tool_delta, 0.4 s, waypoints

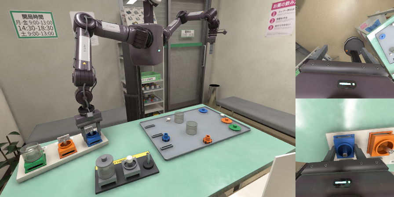R -291 400 587, 0 100 0, -80 0 -60, 57. L 522 76 1240, 0 100 0, -38 0 -93, 110. Base. Camera 452, -2 35 94, 100 5 0

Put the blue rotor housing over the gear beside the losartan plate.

R500501501500500500511 L500501500 B500500500
